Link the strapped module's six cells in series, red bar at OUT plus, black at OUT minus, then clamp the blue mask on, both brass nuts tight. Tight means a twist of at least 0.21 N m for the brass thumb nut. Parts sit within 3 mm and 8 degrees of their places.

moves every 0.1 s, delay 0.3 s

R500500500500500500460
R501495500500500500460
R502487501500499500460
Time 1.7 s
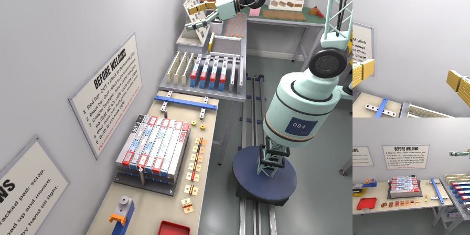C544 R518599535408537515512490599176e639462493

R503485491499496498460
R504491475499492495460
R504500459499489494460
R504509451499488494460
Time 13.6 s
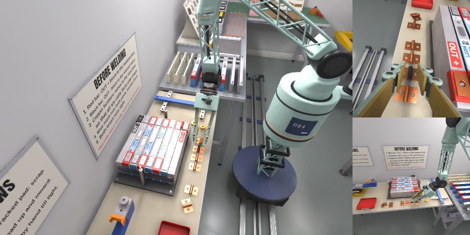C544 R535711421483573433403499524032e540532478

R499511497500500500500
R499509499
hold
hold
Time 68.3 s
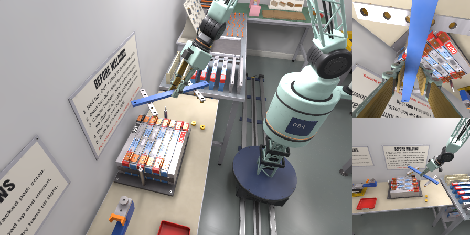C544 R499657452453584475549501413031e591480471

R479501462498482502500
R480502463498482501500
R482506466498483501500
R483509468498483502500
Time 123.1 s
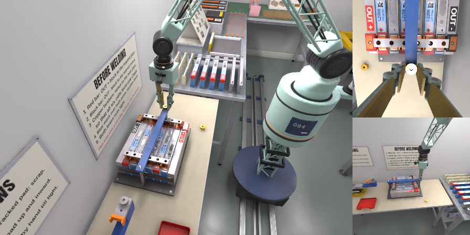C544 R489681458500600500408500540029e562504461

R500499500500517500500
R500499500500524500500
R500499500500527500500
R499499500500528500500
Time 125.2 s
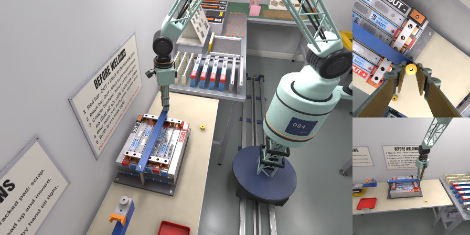C544 R489680458499600500477500597034e562503462

hold
R500495500
R500487500
R504481500500496501500
R510479500500488503500
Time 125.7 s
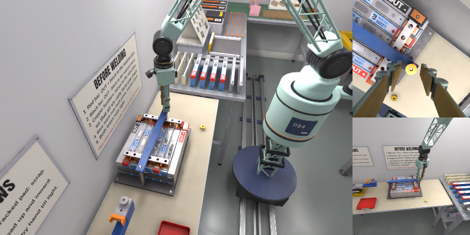C544 R489680458500600500476500597050e563503462

R519484500501480504500
R529493499501476503500
R536504498501474502500
R541511499501474500500
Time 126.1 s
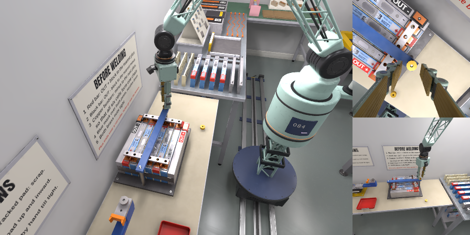C544 R491673458496600499465499594050e571496462

R545514499502474499500
R545518499502474498500
R545520499502474497500
R544522499501474497500
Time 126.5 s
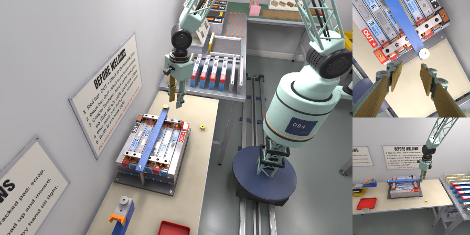C544 R507675457493600499433496574050e577491461

R540525499501474497500
R536528499501474496500
R532531499501474496500
R527534500501474497500
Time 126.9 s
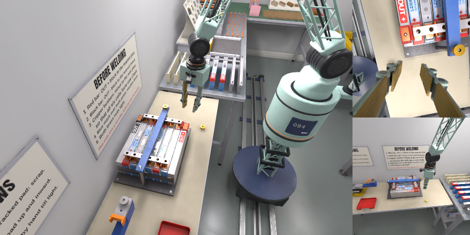C544 R526684457494600500410495542050e576491460

R521537500501474497500
R515540499500475497500
R510536499500479498500
R505527500500485499500
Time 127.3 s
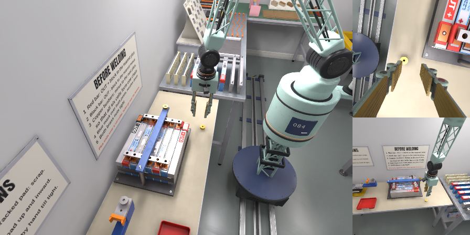C544 R539697457498600500400498504050e567500459

R502515500500491500500
R500506500
hold
hold
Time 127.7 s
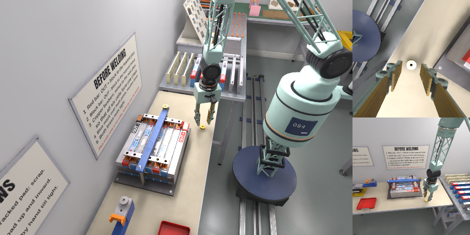C544 R542711456500600500403500477050e557510458

hold
R500505500
R500510500
R499512500
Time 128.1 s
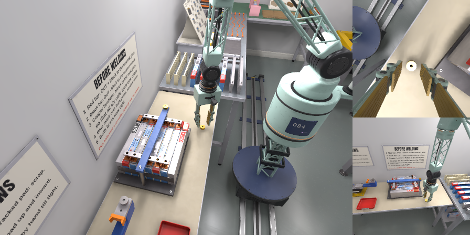C544 R542712456500600500403500475050e557510458

R500511499
R500510499
R500509500
hold
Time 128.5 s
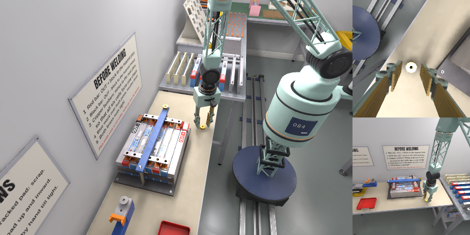C544 R542716456500600500403500476050e553514457

R500501500
hold
R500500500500500500460
R500500500500500500460
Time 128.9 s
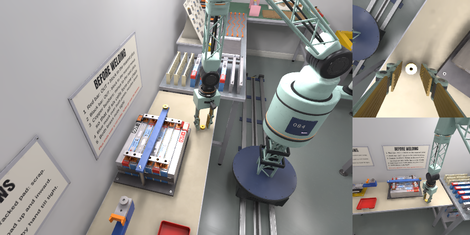C544 R542718456500600500403500476050e551516457

R500500500500500500460
R500500500500500500460
R500500500500500500470
hold
hold
